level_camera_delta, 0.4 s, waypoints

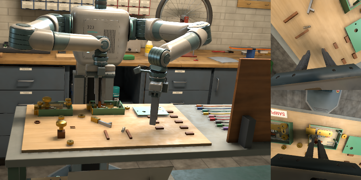R -125 534 1589, 3 99 -11, 97 -1 23, 15. L 113 531 1394, 0 100 0, 17 0 99, 52. Base. Camera 1481, 2 28 96, 100 -7 0

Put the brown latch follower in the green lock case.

R500511500500500500493 L500500500 B500500500
